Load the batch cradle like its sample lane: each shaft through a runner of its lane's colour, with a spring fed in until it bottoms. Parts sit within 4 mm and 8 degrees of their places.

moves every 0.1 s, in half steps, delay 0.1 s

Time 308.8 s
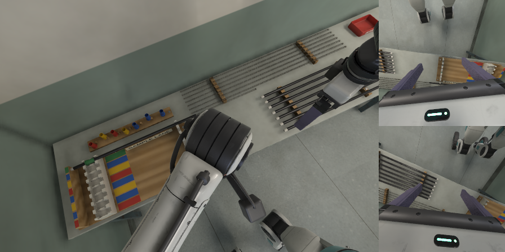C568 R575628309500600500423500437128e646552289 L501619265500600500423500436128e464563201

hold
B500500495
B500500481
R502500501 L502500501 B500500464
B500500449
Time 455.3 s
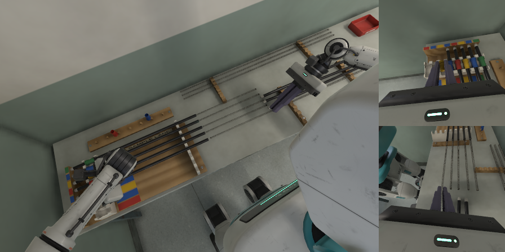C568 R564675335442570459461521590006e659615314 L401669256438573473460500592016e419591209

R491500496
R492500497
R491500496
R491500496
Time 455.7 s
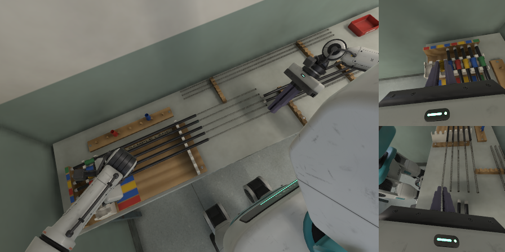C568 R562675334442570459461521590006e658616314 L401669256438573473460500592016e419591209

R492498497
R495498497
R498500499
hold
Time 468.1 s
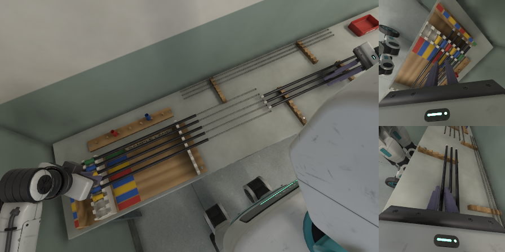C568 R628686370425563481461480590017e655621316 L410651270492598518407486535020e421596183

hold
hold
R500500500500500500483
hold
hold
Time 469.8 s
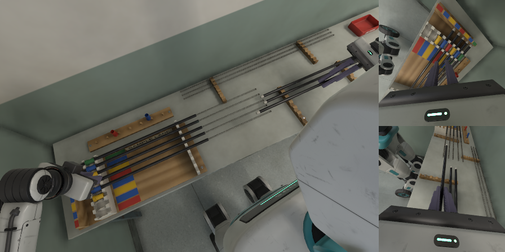C568 R605669353429565472460496592011e667601302 L409651270492598518407486535020e421596183

R399502424482500495500e505496492
R399502424483500493500
R395500426484500495500
R395500431488500497500
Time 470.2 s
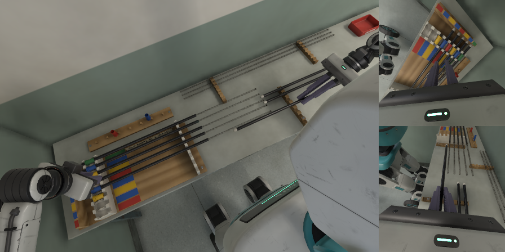C568 R582669336433564464460509591011e668601301 L410651270492598518407486535020e421596183

R392500439492500497500
R386500444
R384498448497500501500
R384496450
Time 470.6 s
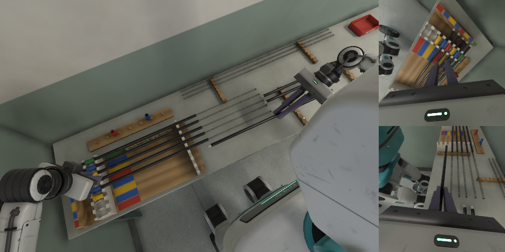C568 R558669323434564461460514591011e663608308 L410651270492598518407486535020e421596183

R384496450500500500500
R384496450
R384496450
R385498449500502500500
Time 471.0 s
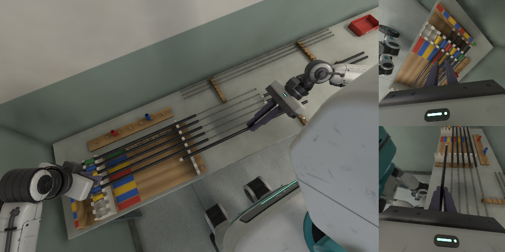C568 R532668311434565461460514591011e650622321 L410651270492598518407486535020e421596183

R386498447501504498500
R387498443e392538551
R389500439501506498500
R393502437501508498500
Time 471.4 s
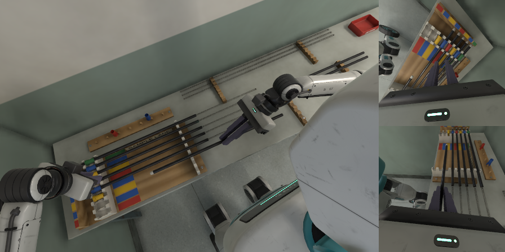C568 R507668298435566464463514592011e626631332 L410652270492598518407486535020e421596183

R402500441501508498500
R417502448501508498500
R433506461
R447508475500504500500
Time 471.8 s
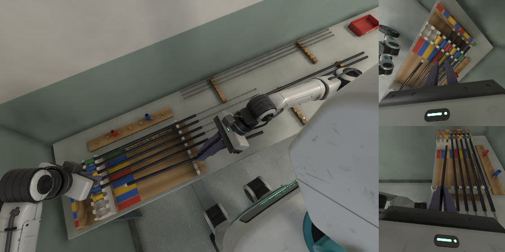C568 R489668287434567467468514594011e603636335 L409651270492598518407486535020e421596183

R459512483
R462514485
R464514489
R472512491
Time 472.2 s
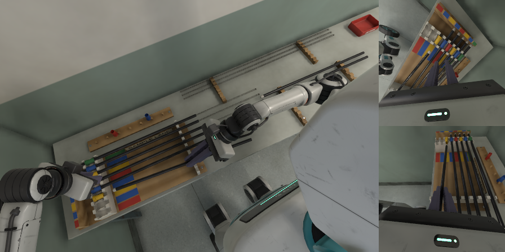C568 R480671283433567468469514594011e593639333 L410651270492598518407486535020e421596183

R483508493
hold
hold
hold
hold
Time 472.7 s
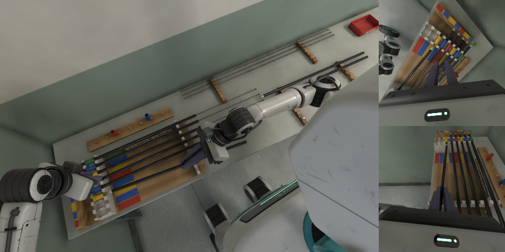C568 R477672282433567468469514594011e591640332 L410651270492598518407486535020e421596183

hold
R497498498
R492498497
R491500496
R488500497
R485500497
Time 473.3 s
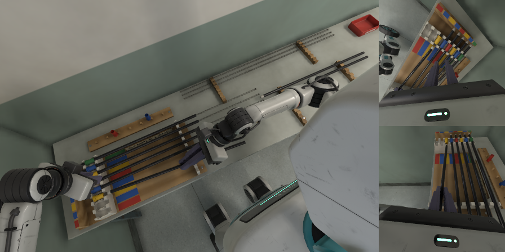C568 R476672282433567468469514594011e588640332 L410651270492598518407486535020e421596183

R483500496
R483500496
R485502497
R486504503501498503500
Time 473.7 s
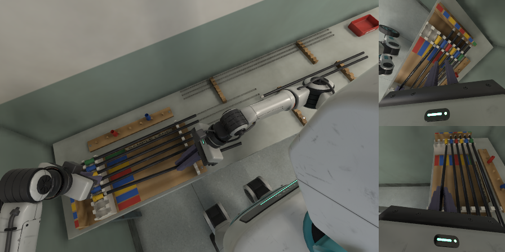C568 R472672281434567468469514594011e585640331 L410651270492598518407486535020e421596183

R487508513499494504500
R487510520498492506500
R489510521497490508500
R488510514
